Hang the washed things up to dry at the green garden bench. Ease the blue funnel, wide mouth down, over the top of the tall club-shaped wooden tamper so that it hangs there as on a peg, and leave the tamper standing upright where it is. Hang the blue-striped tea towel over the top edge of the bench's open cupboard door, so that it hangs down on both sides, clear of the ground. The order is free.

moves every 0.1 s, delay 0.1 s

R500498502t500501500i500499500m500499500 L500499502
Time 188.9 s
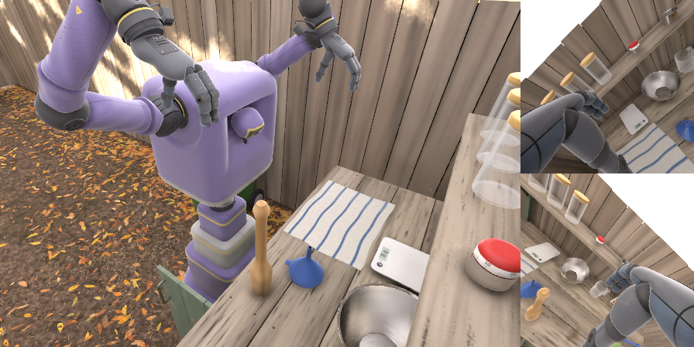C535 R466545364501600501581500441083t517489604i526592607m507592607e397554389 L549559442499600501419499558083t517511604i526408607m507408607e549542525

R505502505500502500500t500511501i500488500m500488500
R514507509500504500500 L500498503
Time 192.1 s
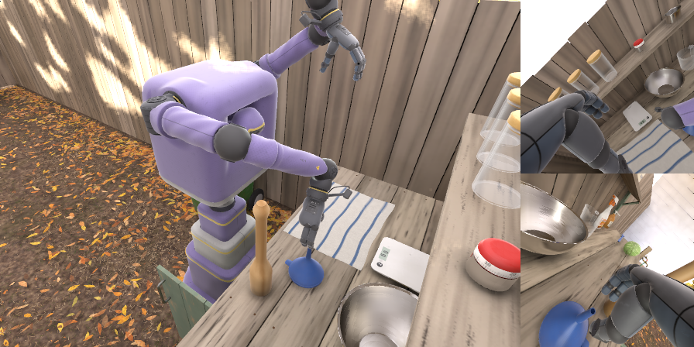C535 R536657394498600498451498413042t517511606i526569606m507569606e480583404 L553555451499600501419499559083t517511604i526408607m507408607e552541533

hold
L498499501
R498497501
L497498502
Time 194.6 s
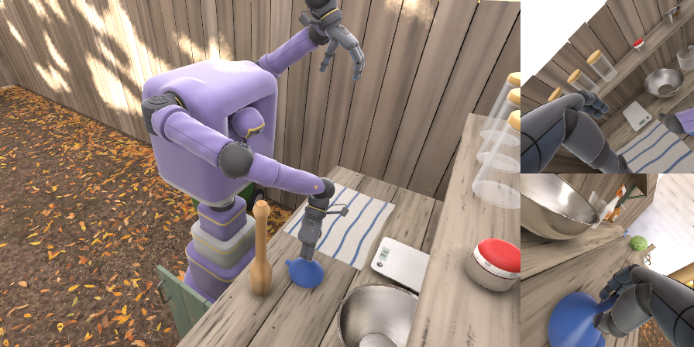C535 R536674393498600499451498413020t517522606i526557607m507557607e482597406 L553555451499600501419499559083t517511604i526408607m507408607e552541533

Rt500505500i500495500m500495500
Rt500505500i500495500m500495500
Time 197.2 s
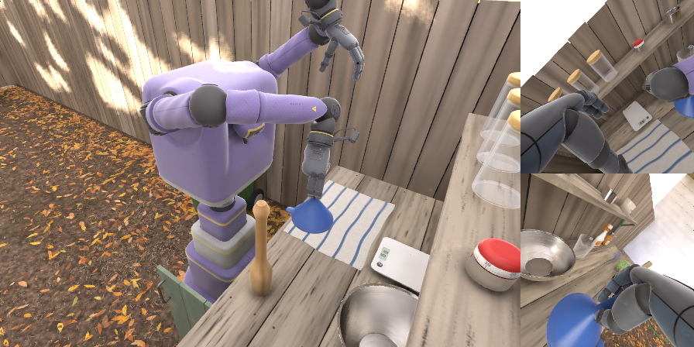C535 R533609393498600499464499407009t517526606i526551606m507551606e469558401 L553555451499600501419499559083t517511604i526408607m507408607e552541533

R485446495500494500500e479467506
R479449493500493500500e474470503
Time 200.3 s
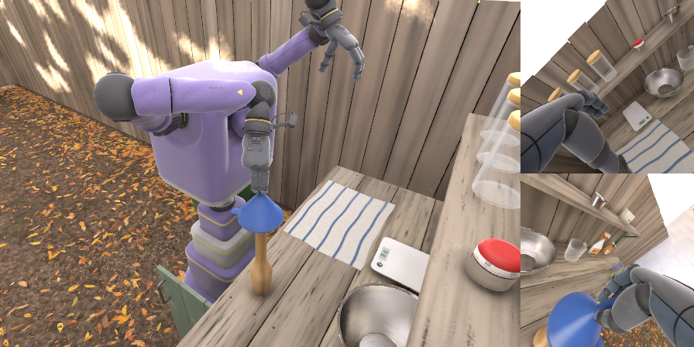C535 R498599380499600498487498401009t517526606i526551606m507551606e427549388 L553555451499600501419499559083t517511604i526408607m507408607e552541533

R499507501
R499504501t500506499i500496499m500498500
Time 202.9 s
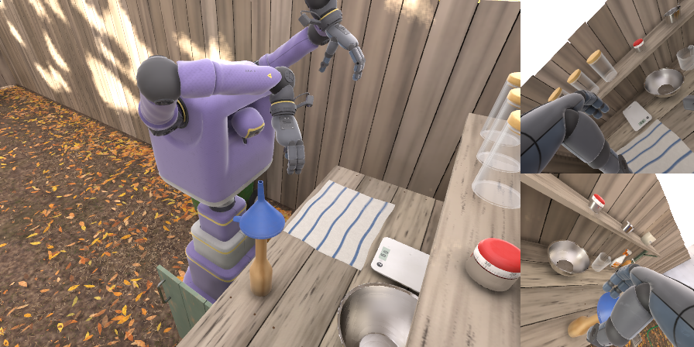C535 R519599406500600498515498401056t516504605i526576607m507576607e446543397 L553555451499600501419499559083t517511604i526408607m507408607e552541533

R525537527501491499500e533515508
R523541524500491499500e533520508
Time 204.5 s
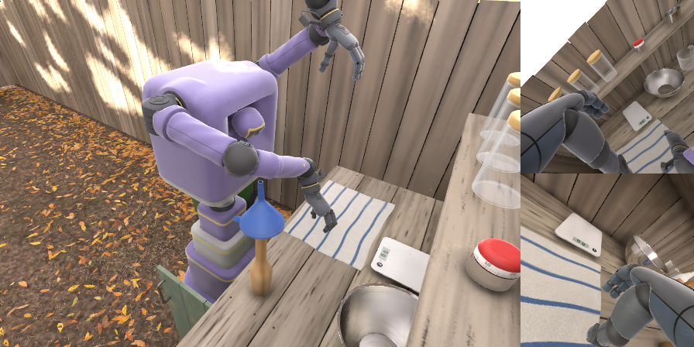C535 R552678428500600499550499413056t516504605i526576607m507576607e484599410 L553555451499600501419499559083t517511604i526408607m507408607e552541533

R503518500500499500500
R502508501
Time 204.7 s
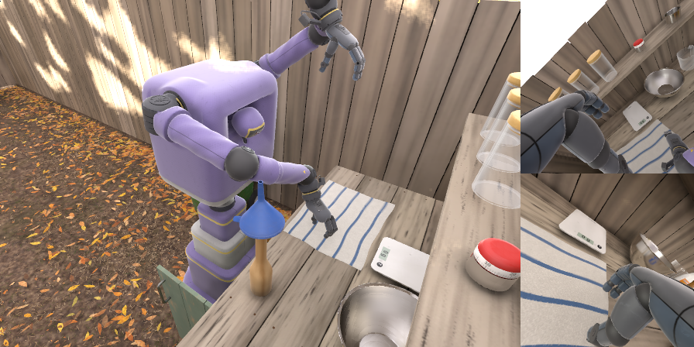C535 R553684428500600499550499414056t516504605i526576607m507576607e484604412 L553555452499600501419499559083t517511604i526408607m507408607e552541533

hold
hold
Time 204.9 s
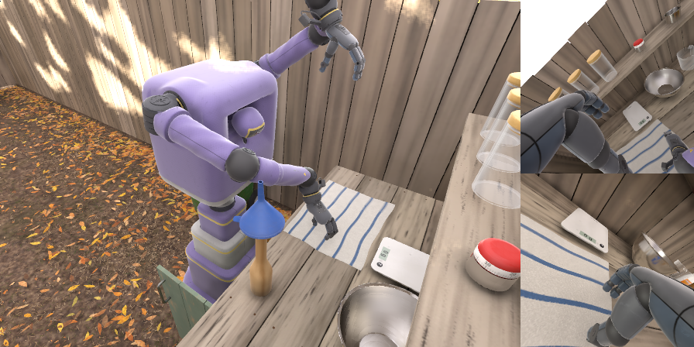C535 R554686428500600499551499414056t516504605i526576607m507576607e485606413 L553555452499600501419499559083t517511604i526408607m507408607e552541533

R498498500
R498499500
R499506501
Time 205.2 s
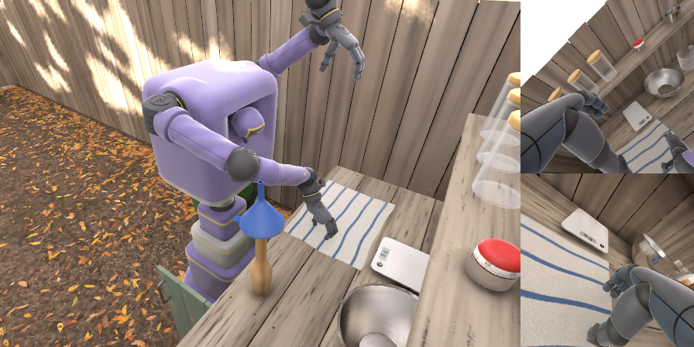C535 R554686428500600499551499414056t516504605i526576607m507576607e485606413 L553555452499600501419499559083t517511604i526408607m507408607e552541533

R500513502
R500515502501500500500
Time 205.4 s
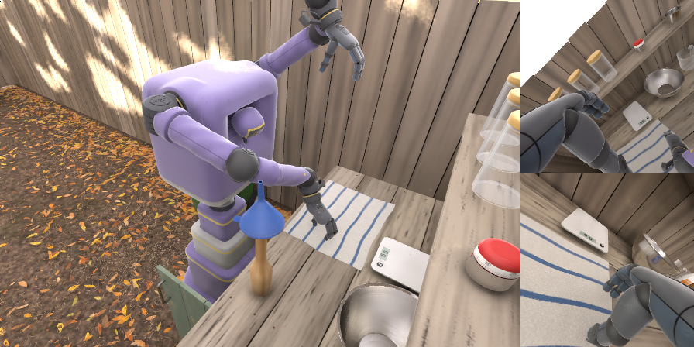C535 R554687428500600499551499414056t516504605i526576607m507576607e485606414 L553555451499600501419499559083t517511604i526408607m507408607e552541533

R500512501
R500511501
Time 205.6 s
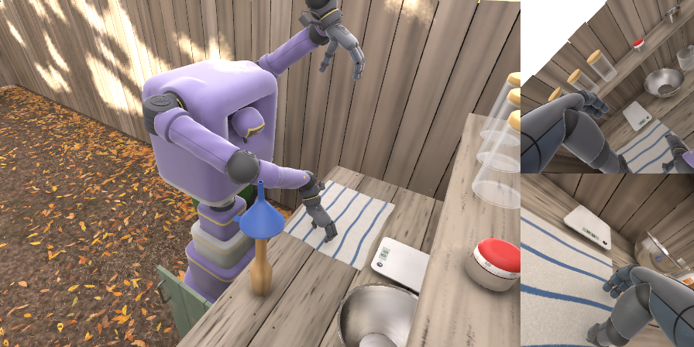C535 R554690428500600500551500414056t516504605i526576607m507576607e485609415 L553555452499600501419499559083t517511604i526408607m507408607e552541533

R500509501
R499506502
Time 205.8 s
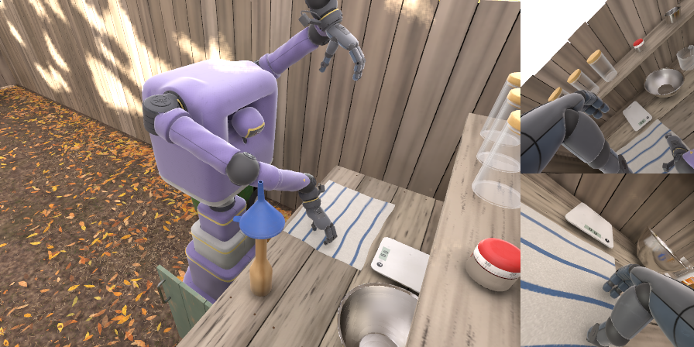C535 R554693428500600500551500414056t516504605i526576607m507576607e485611416 L553555451499600501419499559083t517511604i526408607m507408607e552541533

R499503501
R499502500
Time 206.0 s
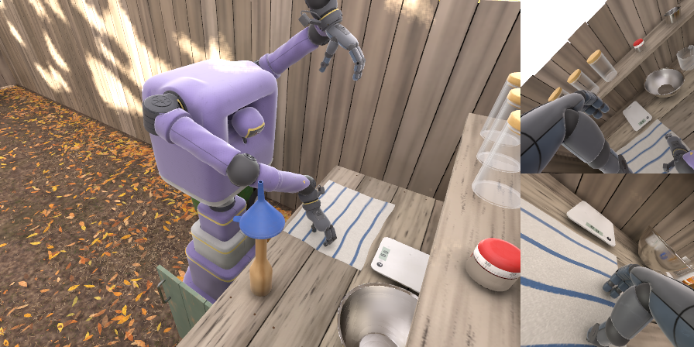C535 R554695429500600500551500414056t516504605i526576607m507576607e485612417 L553555452499600501419499559083t517511604i526408607m507408607e552541533

R499502500
hold
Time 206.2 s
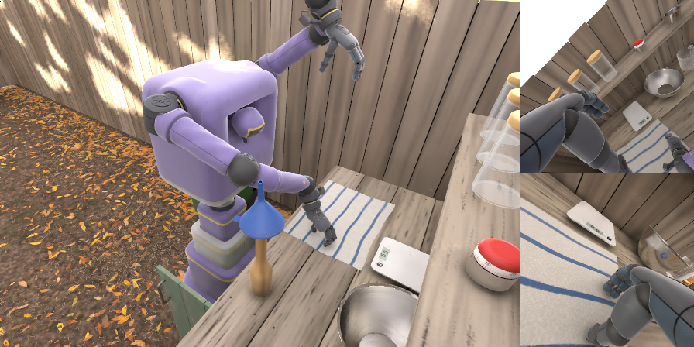C535 R554695429500600500551500414056t516504605i526576607m507576607e485613417 L553555452499600501419499559083t517511604i526408607m507408607e552541533

Rt500506500i500495500m500495500
hold
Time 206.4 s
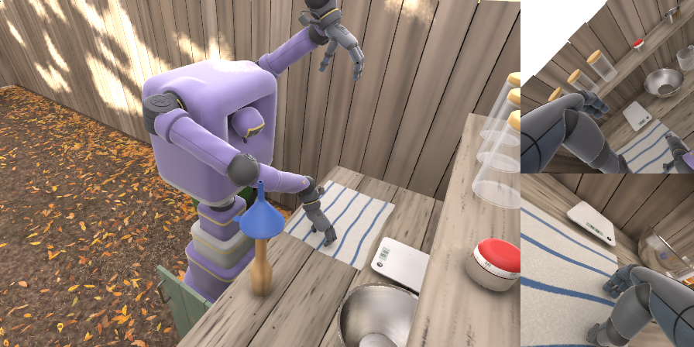C535 R554695428500600500551500414056t516504605i526575606m507575606e485613417 L553555452499600501419499559083t517511604i526408607m507408607e552541533

R498502501i500495500m500495500
Rt500505500i500495500m500495500
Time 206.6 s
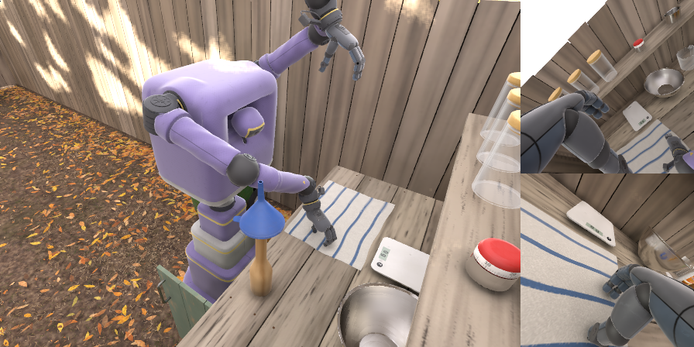C535 R555695428500600500551499414051t516507605i526573606m507573606e485613417 L553555452499600501419499559083t517511604i526408607m507408607e552541533

Rt500505500i500495500m500495500
Rt500505500i500495500m500495500
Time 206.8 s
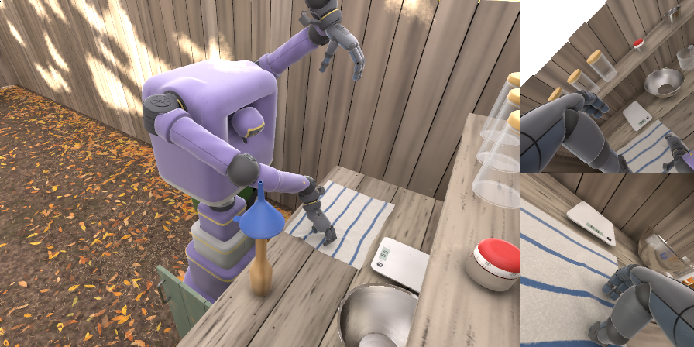C535 R555695428500600500551500414047t516508605i526571606m507571606e485613417 L553555452499600501419499559083t517511604i526408607m507408607e552541533

R498502501t500505500i500495500m500495500
Ri500495500m500495500
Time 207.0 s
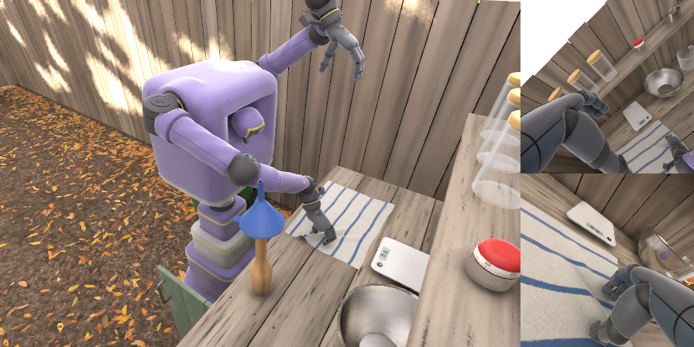C535 R555695428500600500551500414043t516510605i526569606m507569606e485613417 L553555452499600501419499559083t517511604i526408607m507408607e552541533

Rt500504500i500495500m500495500
Rt501499500i500495500m500495500
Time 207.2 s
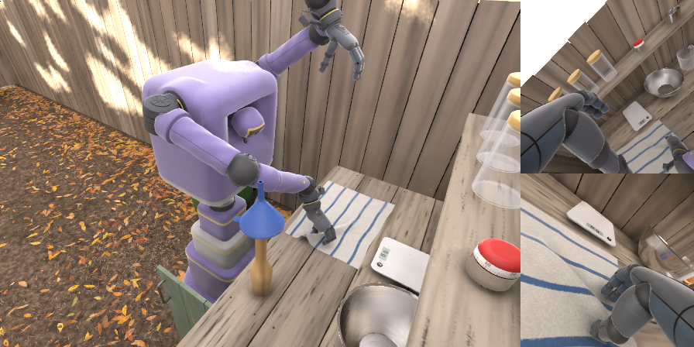C535 R555695428500600500551500414039t516512605i526566606m507566606e485613417 L553555452499600501419499559083t517511604i526408607m507408607e552541533

Ri500495500m500495500
Ri500495500m500495500
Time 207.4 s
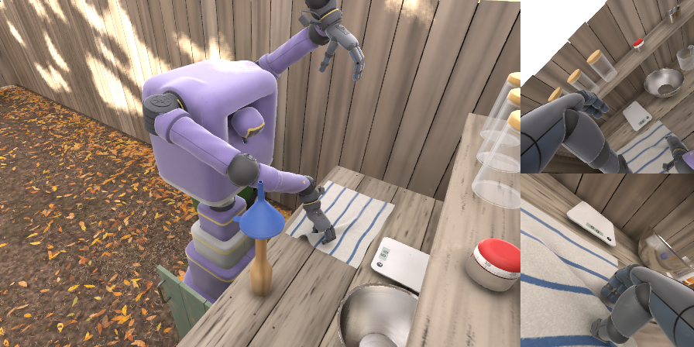C535 R555695428500600500551500414035t516513605i526564606m507564606e485613417 L553555452499600501419499559083t517511604i526408607m507408607e552541533

Ri500496500m500496500
Ri500496500m500496500
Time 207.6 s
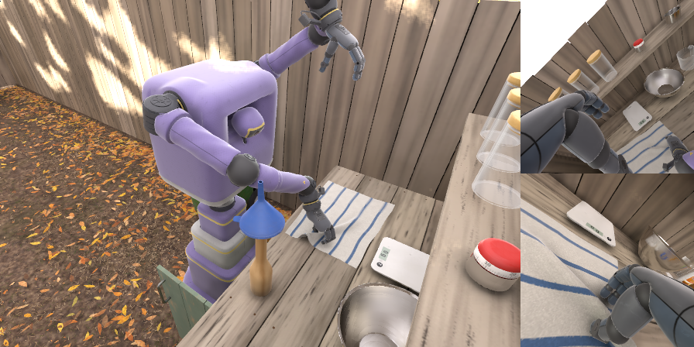C535 R555695428500600500551500414033t516512605i526561606m507561606e485613417 L553555451499600501419499559083t517511604i526408607m507408607e552541533

Ri500496500m500496500
Ri500496500m500496500
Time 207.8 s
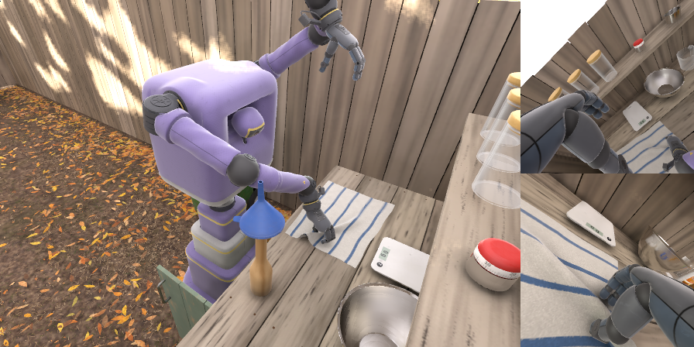C535 R555695428500600500551500414031t517512605i526559606m507559606e485613417 L553555451499600501419499559083t517511604i526408607m507408607e552541533

Ri500496500m500496500
Ri500496500m500496500
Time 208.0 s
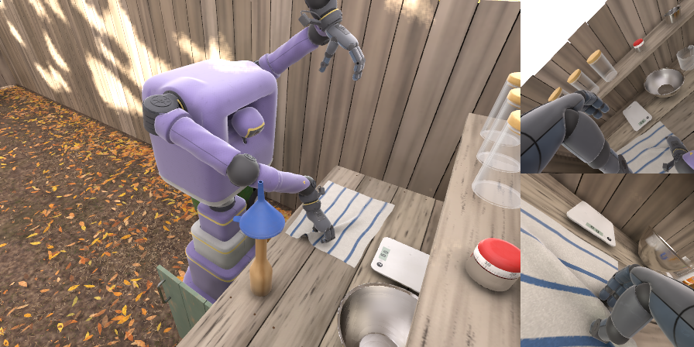C535 R555695428500600500551500414029t517512605i526556606m507556606e485613417 L553555452499600501419499559083t517511604i526408607m507408607e552541533

Ri500496500m500496500
Ri500496500m500496500
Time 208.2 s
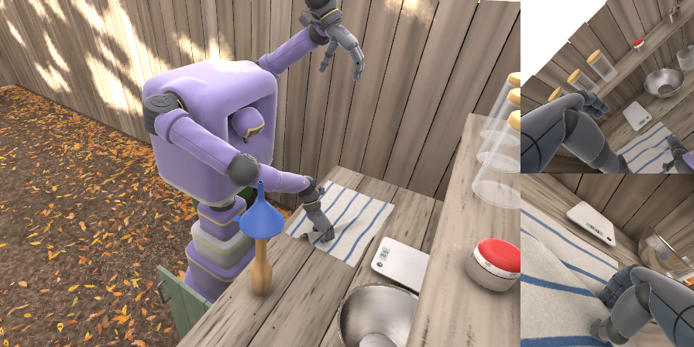C535 R555695428500600500551500414027t517512605i526554606m507554606e485613417 L553555452499600501419499559083t517511604i526408607m507408607e552541533

Ri500496501m500496501
hold
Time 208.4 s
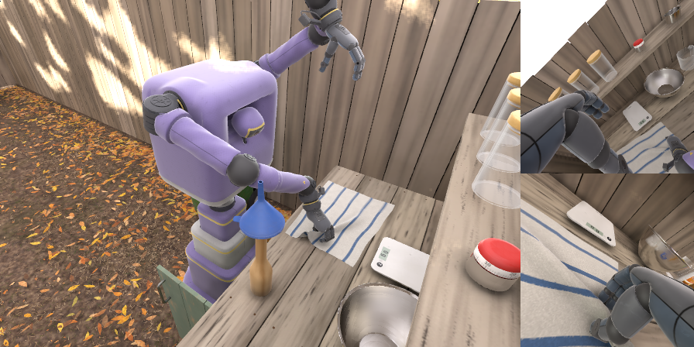C535 R555695428500600500551500414024t517512605i526552606m507552606e485613417 L553555452499600501419499559083t517511604i526408607m507408607e552541533

Ri500496500m500496500
Ri500495500m500495500
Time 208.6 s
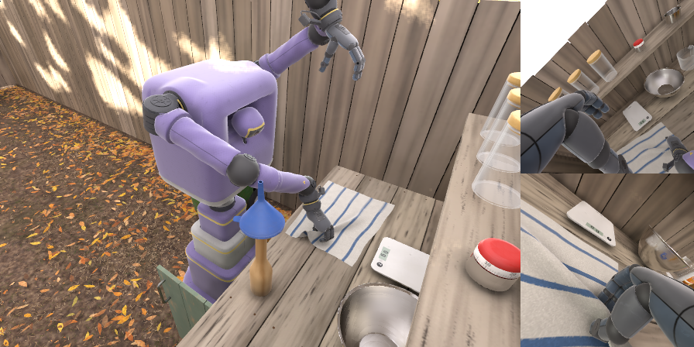C535 R555695428500600500551500414022t517512605i526549606m507549606e485613417 L553555452499600501419499559083t517511604i526408607m507408607e552541533

hold
Ri500496500m500496500
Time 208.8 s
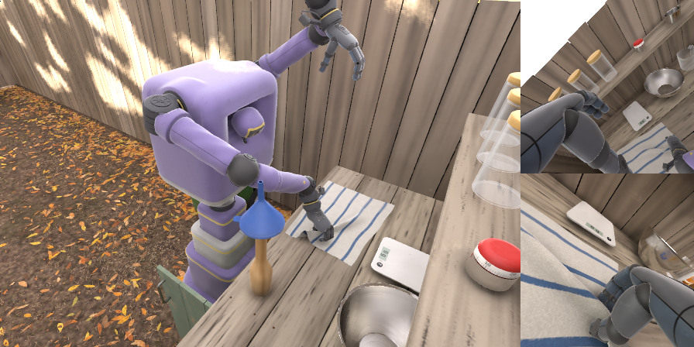C535 R555695428500600500551500414020t517511605i526547606m507547606e485613417 L553555452499600501419499559083t517511604i526408607m507408607e552541533

Ri500496500m500496500
hold
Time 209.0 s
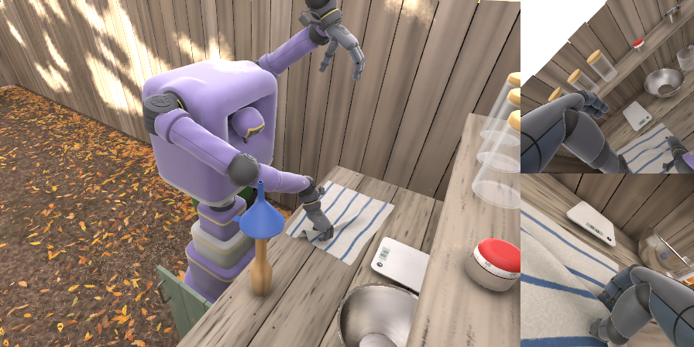C535 R555695428500600500551500414017t517511605i526544606m507544606e485613417 L553555452499600501419499559083t517511604i526408607m507408607e552541533

Rt500511499i500498499m500499500
Rt501522497i500492496m500497498
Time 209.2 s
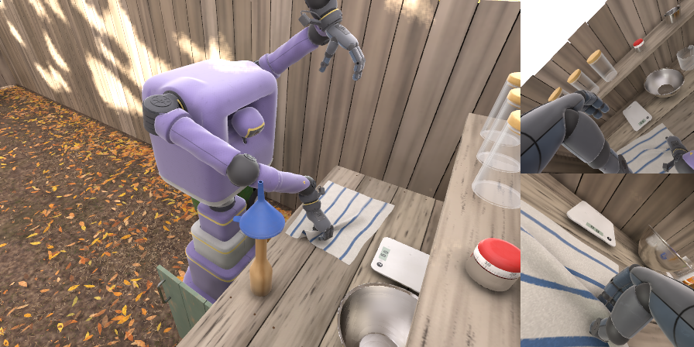C535 R555695428500600500551500414014t517512605i526542606m507542606e485613417 L553555452499600501419499559083t517511604i526408607m507408607e552541533

Rt502531492i500487491m500493496
Rt503529491i500484490m500492496
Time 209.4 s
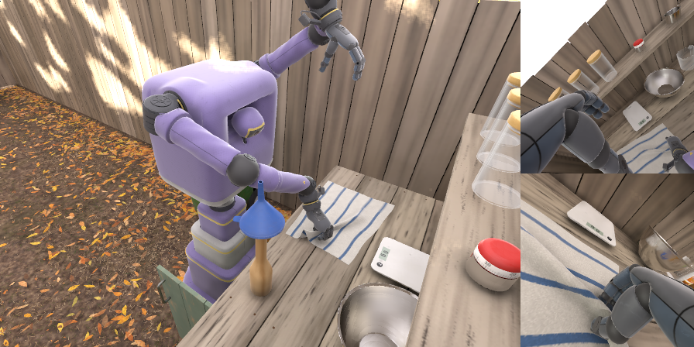C535 R555695429500600500551500414007t517518605i526540605m507540605e485613417 L553555452499600501419499559083t517511604i526408607m507408607e552541533

Ri500486492m500493497
Rt502521492
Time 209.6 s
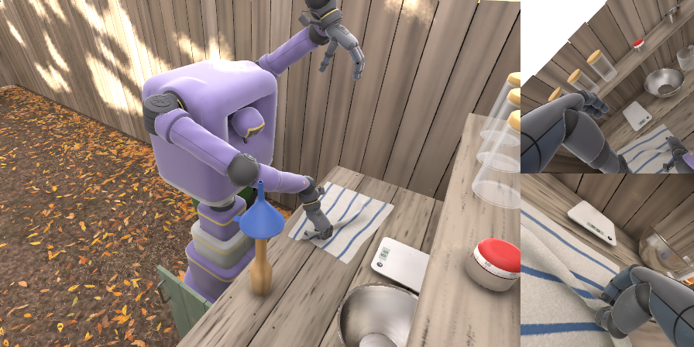C535 R555695429500600500551500414000t517526604i526538604m507538604e485613417 L553555452499600501419499559083t517511604i526408607m507408607e552541533

R498501500t502522492i500486492m500493497
Rt502523491i500486491
Rt503524491
hold
R498500500500501500500
R498491500500502500500
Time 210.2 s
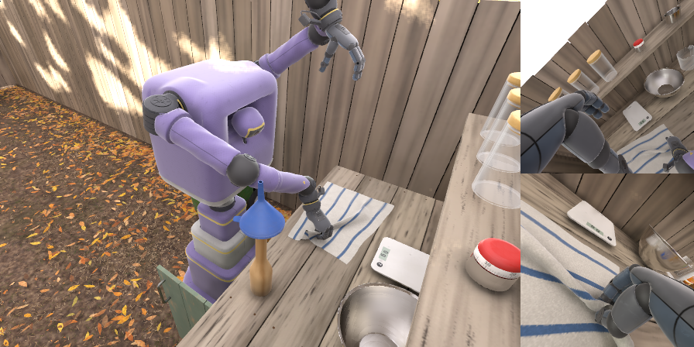C535 R555695429500600500551500414000t517526604i526537605m507537605e485613417 L553555452499600501419499559083t517511604i526408607m507408607e552541533

R497479500501504501500t503524491
R496465501502507502500
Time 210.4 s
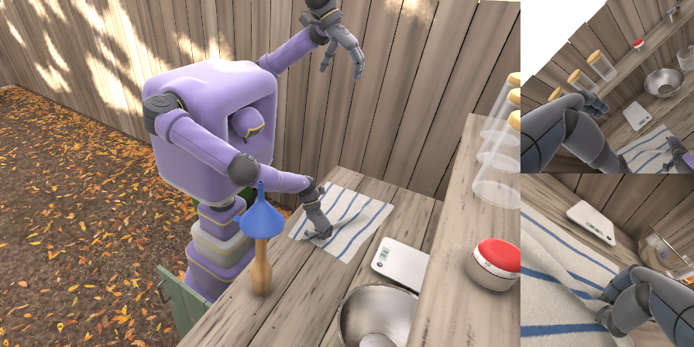C535 R554694429500600501550500413000t517526604i526538605m507538605e485612417 L553555452499600501419499559083t517511604i526408607m507408607e552541533

R493456501503510503500
R490450502503511503500t503524490e500471488
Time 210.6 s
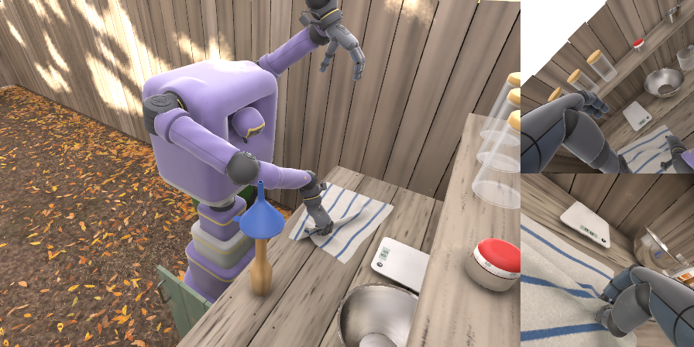C535 R554688429499600502545502411000t517527605i526538605m507538605e485609414 L553555451499600501419499559083t517511604i526408607m507408607e552541533

R487449502503511503500e499470488
R484450503503511503500e496472488
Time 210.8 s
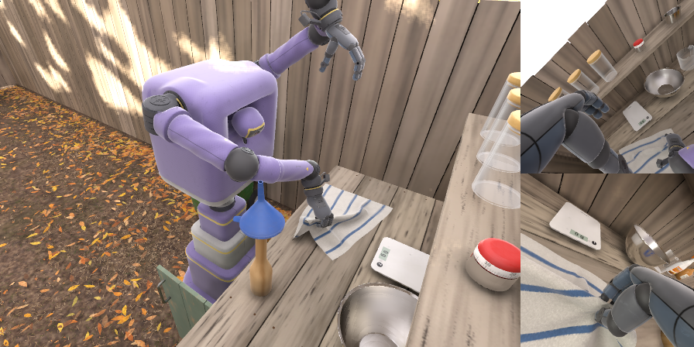C535 R552677429497600505538505408000t517527605i526538605m507538605e484603412 L553555452499600501419499559083t517511604i526408607m507408607e552541533

R481451503504511502500e495475488
R478452504504511502500
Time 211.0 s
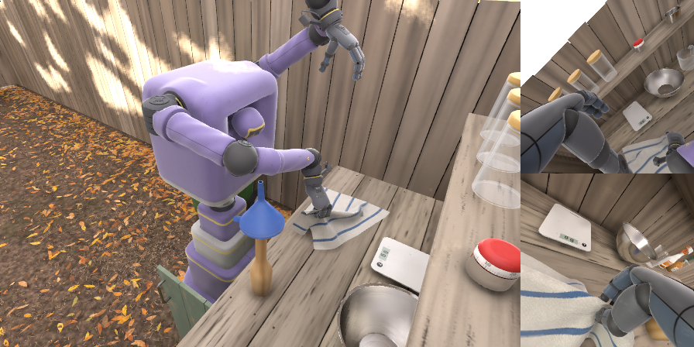C535 R549667430496600507530508405000t517527605i526538605m507538605e484596409 L553555452499600501419499559083t517511604i526408607m507408607e552541533

R476453505504511503500
R473454506504511503500
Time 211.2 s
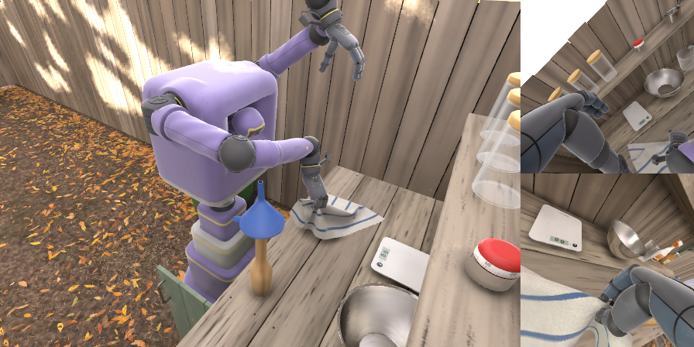C535 R544656431496599511522512403000t517527605i526538605m507538605e482591406 L553555452499600501419499559083t517511604i526408607m507408607e552541533

R470457506504512502500e489473489
R467460507504512502500e488460492 Le500500499
